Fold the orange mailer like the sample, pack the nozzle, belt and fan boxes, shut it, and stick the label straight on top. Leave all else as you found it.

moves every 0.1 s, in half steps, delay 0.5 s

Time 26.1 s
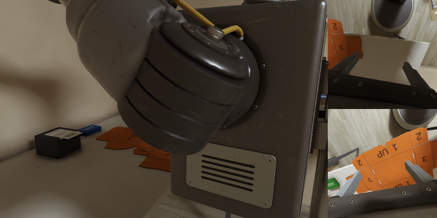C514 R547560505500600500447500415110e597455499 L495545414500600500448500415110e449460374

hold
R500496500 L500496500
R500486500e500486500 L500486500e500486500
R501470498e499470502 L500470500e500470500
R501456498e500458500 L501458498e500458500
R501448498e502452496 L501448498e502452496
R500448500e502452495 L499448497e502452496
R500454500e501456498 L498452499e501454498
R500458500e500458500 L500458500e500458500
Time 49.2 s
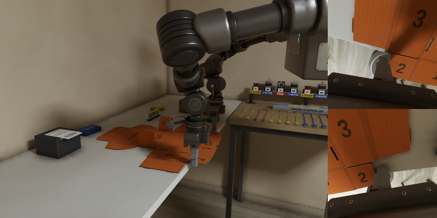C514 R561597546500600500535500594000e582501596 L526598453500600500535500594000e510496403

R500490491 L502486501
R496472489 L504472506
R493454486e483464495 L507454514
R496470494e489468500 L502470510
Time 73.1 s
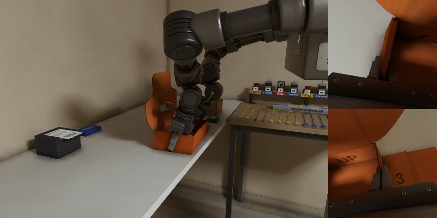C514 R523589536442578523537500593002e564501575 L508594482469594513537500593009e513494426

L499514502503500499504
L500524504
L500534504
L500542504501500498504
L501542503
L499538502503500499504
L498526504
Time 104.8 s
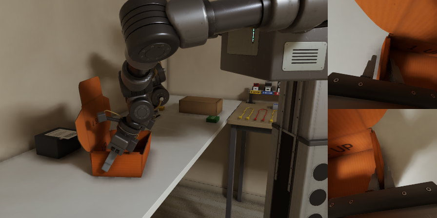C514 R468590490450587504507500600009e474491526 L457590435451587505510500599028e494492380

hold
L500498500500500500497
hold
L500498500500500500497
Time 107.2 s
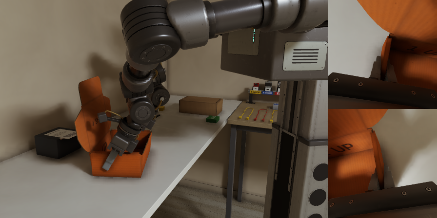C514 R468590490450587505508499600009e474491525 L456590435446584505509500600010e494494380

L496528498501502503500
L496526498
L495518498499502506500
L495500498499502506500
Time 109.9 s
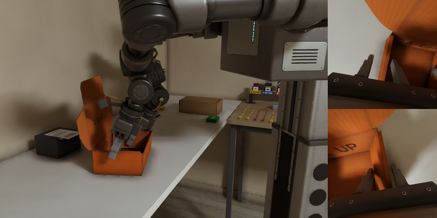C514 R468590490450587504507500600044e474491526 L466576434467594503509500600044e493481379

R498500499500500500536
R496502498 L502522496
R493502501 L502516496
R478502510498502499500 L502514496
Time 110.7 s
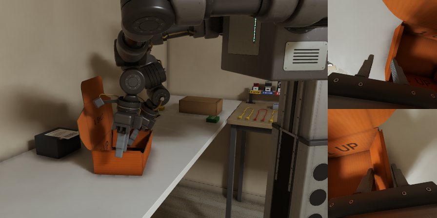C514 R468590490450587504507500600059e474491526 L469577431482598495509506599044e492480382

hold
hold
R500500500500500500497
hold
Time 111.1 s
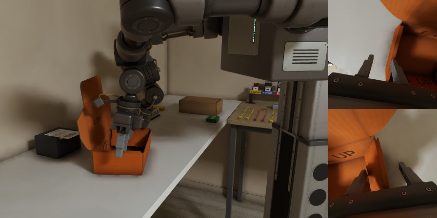C514 R463590493450587504508501600081e474490533 L469577431482598495509507599044e492480383

R498502499500500500497
R498502499500500500497
hold
R498500499501500498497
hold
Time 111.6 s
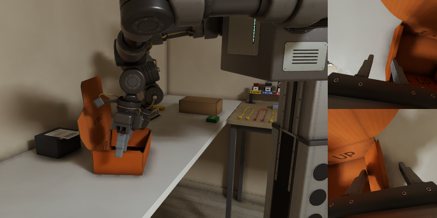C514 R463590493450587504508501600078e474490533 L469577431482598495509507599044e492480383

R498500499500500500497
hold
R499502502500502500497
hold
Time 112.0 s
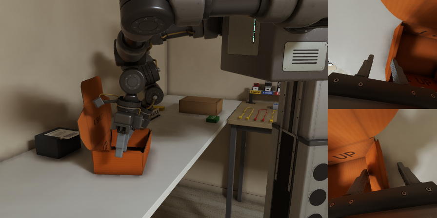C514 R463590493450587503508501600072e474490533 L469577431482598495509507599044e492480383

R498502499502500501497
hold
R498500499500500500497
hold
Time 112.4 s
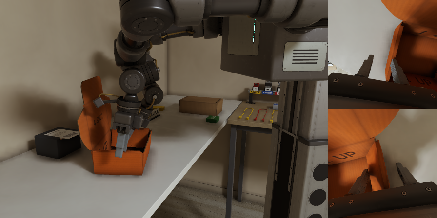C514 R463590493450587504509501600066e474490533 L469577431482598495509507599044e492480383

R498500499501500498497
hold
R498502499500500500497
hold
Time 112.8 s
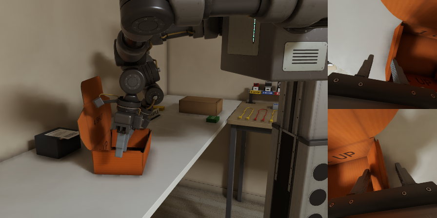C514 R463590493450586504509500600060e474490532 L469577431482598495509507599045e492480383

R499502502500500500497
hold
R500500500500500500497
hold
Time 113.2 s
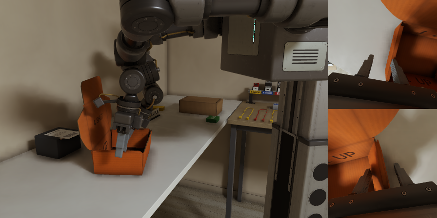C514 R463590493450587504509500600055e474490532 L469577431482598495509507599045e492480383

R498500499500500500497
hold
R498500499500500500497
hold
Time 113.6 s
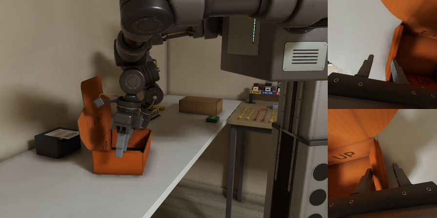C514 R463590493450587504509501600049e474490533 L469577431482598495509507599044e492480383

R497502501501500498497
hold
R498500499500500500497
hold
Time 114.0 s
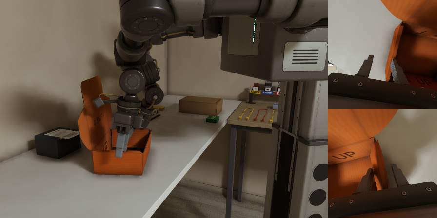C514 R463590493450587504509501600044e474490533 L469577431482598495509507599044e492480383

R500502500502500501497
hold
R498502499500500500497
R498500499
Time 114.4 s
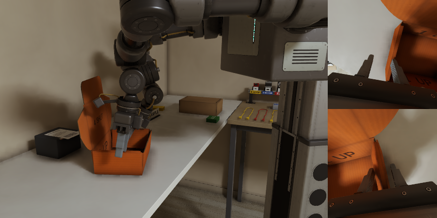C514 R463590493451587504509501600038e474490533 L469577431482598495509507599044e492480383

R497500501500500500497
hold
R498500499500500500497
hold
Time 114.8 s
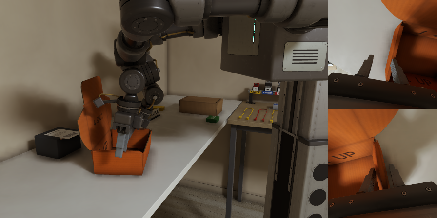C514 R463590493450587504509500600032e474491532 L469577431482598495509507599045e492480383

R498500499501500498497
hold
R499502502500500500497
hold
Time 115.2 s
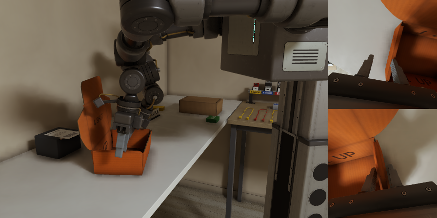C514 R463590493450587504509501600027e474491533 L469577431482598495509507599044e492480383

R500502500500500500497
hold
R498500499500500500497
hold
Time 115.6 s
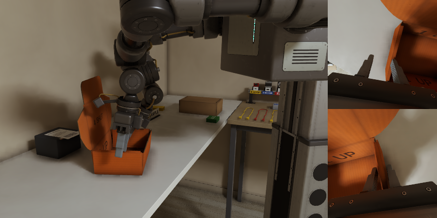C514 R463590493450587504509501600021e474490533 L469577431482598495509507599044e492480383

R498500499500500500497
hold
R498500499500500500497
R499506497
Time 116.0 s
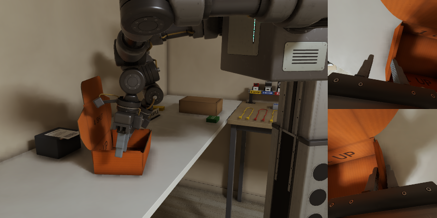C514 R463590493450587504509501600016e474491533 L469577431482598495509507599044e492480383

R499516497500500500497e505520504
R499526497e509534510
R497538497500500500500e511546514
R497540497
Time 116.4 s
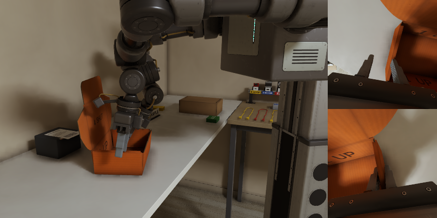C514 R463590493450587504508501600012e474490533 L469577431482598495509507599044e492480383

hold
hold
hold
hold
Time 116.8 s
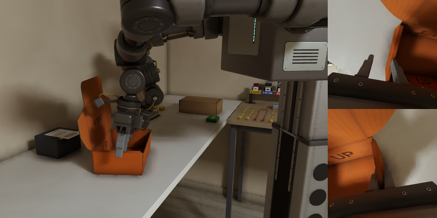C514 R463592493450587504508500600010e475494535 L469577431482598495508507599044e492480383

R493528497500500509497
hold
R493526497500502509534
hold
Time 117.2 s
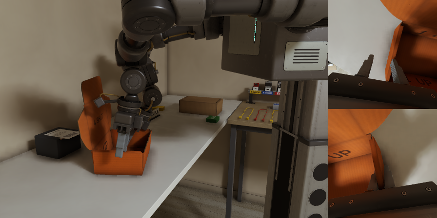C514 R464593493453588504508500600010e475495537 L469577431481598495508507599044e492480383

R493524497
hold
R492516499502502510500
R493496501503500508500
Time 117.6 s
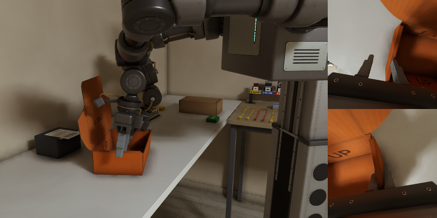C514 R464593493453588504508500600010e475495536 L469577431481598495508507599044e492480383

R496470505503498503500
R509442504501498492500
R528424501501500478500
R539426500499500469500
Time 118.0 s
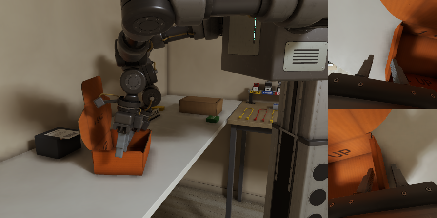C514 R464593493454589502507501600044e475495538 L469577431482598495508507599044e492480383

R542438503500500465500
R534468522507500468500
R522500538514500473500e501482512
R509528530514502484500e499508497
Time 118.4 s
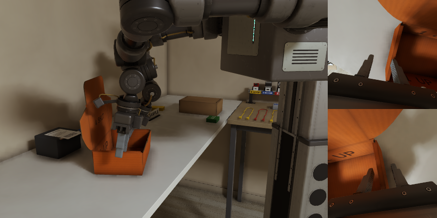C514 R465585493458591502506501600044e474486540 L469577431482598495509507599045e492480383

R501542513e500526489
R499532502
R498526504 L500510496
R500500504505500498500 L503490499496498498500
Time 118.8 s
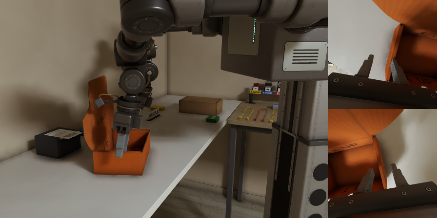C514 R473575496479598504506497600044e474478544 L469577431482598495509507599044e492480383

R500474504505500498500e497464483 L505472502496496498500
R501470503 L503470503
hold
hold
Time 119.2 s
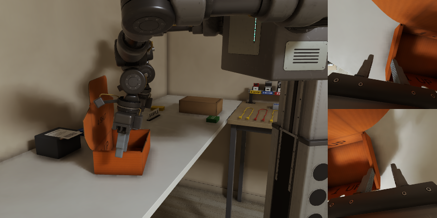C514 R474577498482598507507494600043e475479545 L469577431481598495508507599045e492480383

R500500500
hold
hold
L501510503484498502500e495492557
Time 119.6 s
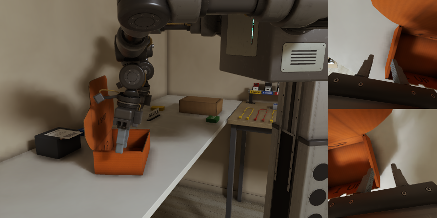C514 R474573499483598509506492599044e474474543 L470573431482598493506508599044e492477384

L503520508469498501500e491488603
L500532511473500501500e494506598
L497542507487500501500e501526548
L496534498e501522518
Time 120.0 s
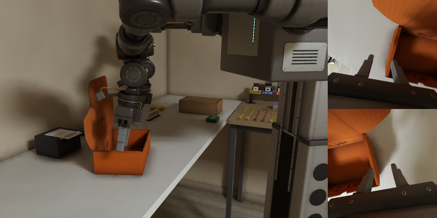C514 R474573499483598509506492599044e474474543 L470573431482598493507509599044e492477384

L495528496e501520503
L497502497504500500500e499496488
L499476497504500500500
L498472499504500500500
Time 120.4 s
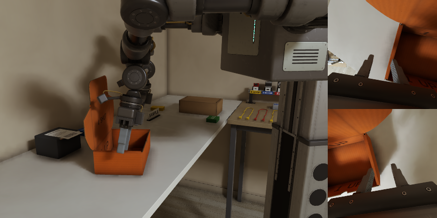C514 R474573500483598509506492599044e474474543 L470576433482596478506524597043e491476399

L503480499
L505494498
hold
hold
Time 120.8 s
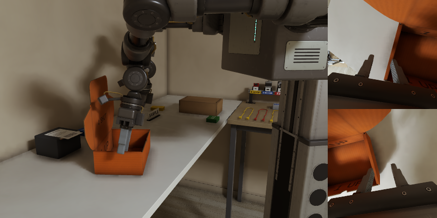C514 R474573499483598509506492599044e474474543 L470576432482596480506522597044e491474397

hold
hold
L500500500
hold
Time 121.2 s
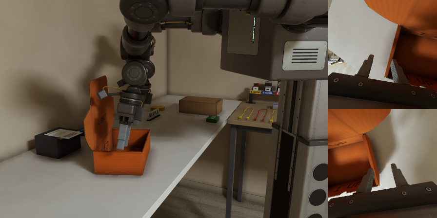C514 R474573499483598509507492599044e474474543 L470573432481596481506520598044e491473396

L500502500
hold
hold
hold
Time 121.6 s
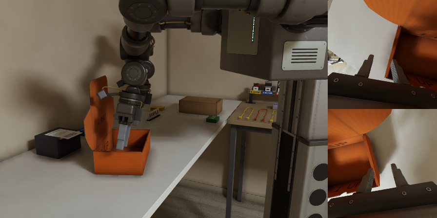C514 R474573499483598509506492599044e474474543 L470573432482596481506521598044e491473396

R505500544498502499526 L477482477511500494504
R509502589499502497500 L454466456522500490500
R513504615497504497500 L440456443530498487500
R513506613497504497500 L439456445530500487500
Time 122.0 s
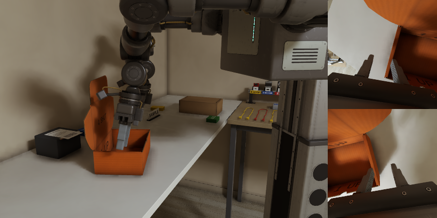C514 R474573499483598509506492599044e474474543 L469573432482596481506520598044e491473396

R513506615497504497500e558498622 L440454443530500487500
R512504612 L442456444530500487500
R512502612497504497500 L441456441530500487500
R512504612 L443458446528500486500
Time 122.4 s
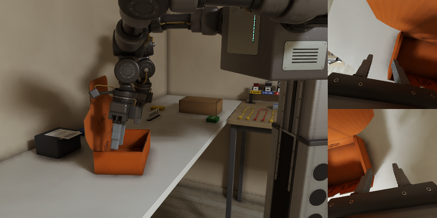C514 R475574510485598509507492599065e479474559 L464569427486599490506511599048e492469382

R512506612497504497500 L464474467518500493500
R513506613497504497500 L488490488
R513504613499504497500e600514581
R513502613499504497500
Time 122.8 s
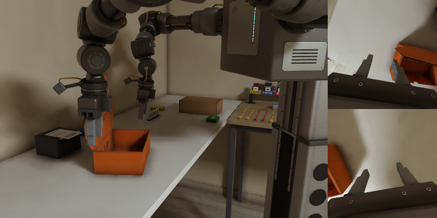C514 R478575534487599507509494599070e493474584 L451560415496599512506489599048e496467367

R512504612500504496500 L500500500500500500500
R510504611499504497500
R510504611499502497500
R512504612499502497500
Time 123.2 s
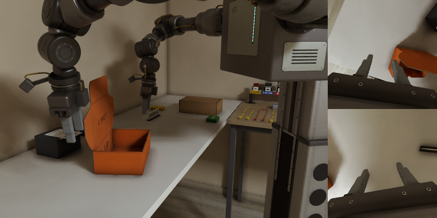C514 R481576560490599505513496599070e514476603 L445555409501597522506478597048e497467366

R513504613499504497500
R513504613500504496500
R512504612500504496500
R511504614499504497500
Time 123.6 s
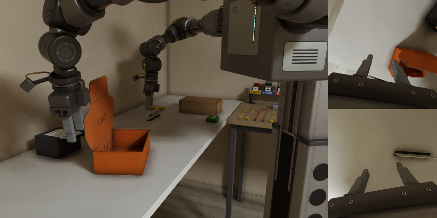C514 R484576580492600504515497599070e532478613 L445555409501597522506478597048e496467366

R512504612499504497500
R513504613499504497500
R512504612499504497500
R512504612500504496500
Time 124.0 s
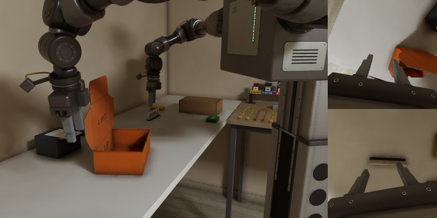C514 R486577604495600503517498599070e542479616 L445555409501597522506478597048e496467366

R510504611500502496500
R510506605500502496500
R507502569
hold
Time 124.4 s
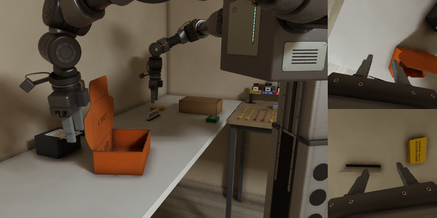C514 R489578627497600501520500598070e543480616 L445555409501597522506478597048e496467366

hold
R501500498
hold
hold
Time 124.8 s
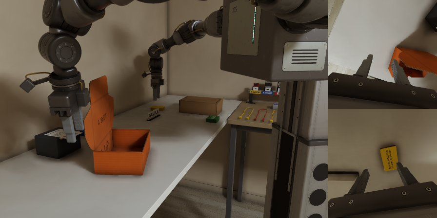C514 R492579649500600500522500598070e534482613 L445555409501597522506478597048e496467366

R502534501500502500500
R506566501
R506578501
R503568499
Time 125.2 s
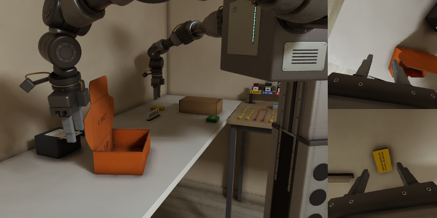C514 R492579650500600500522500598070e534482613 L445555409501597522506478597048e496467366

R501548498
R500526500
R500508500
hold
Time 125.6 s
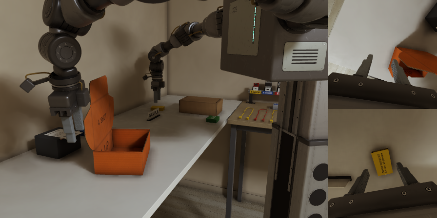C514 R493588650500600500523500597070e530487611 L445555409501597522506478597048e496467366

hold
R500500500500500500497
R500500500500500500497
hold
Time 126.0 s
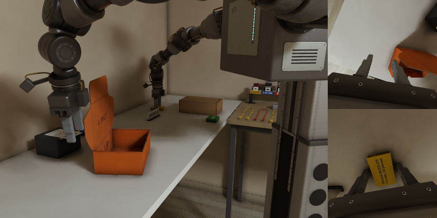C514 R493597651500600500523500597070e528492610 L445555409501597522506478597048e496467366

R500500500500500500497
hold
R500500500500500500497
hold
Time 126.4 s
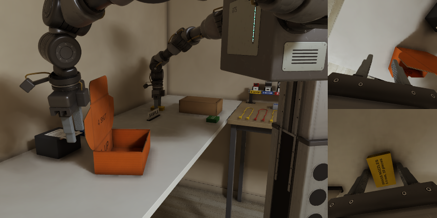C514 R493597650500600500523500597067e528492610 L445555409501597522506478597048e496467366

R503498499500500500497
hold
R500498500500500500497
hold
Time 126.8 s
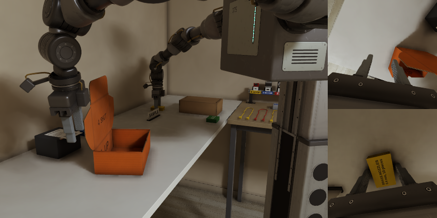C514 R493597651500600500523500597061e528492610 L445555409501597522506478597048e496467366

R500500500500500500497
hold
R500500500500500500497
hold
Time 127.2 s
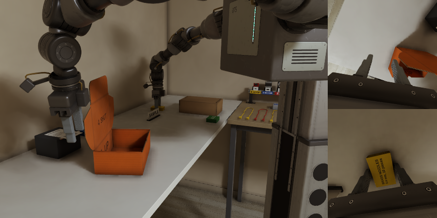C514 R493597651500600500523500597055e528492610 L445555409501597522506478597048e496467366

R501500498500500500497
hold
R500500500500500500497
R500498500500500500497
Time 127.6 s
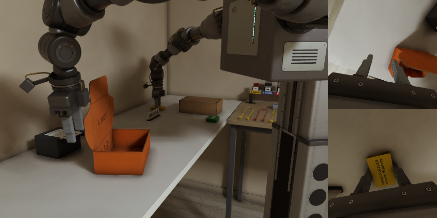C514 R493597651500600500523500597050e528492610 L445555409501597522506478597048e496467366

R500486500500500500497
R500466500500500500497
R499432502500500500497
R500402500500500500497
R501386498500500500497
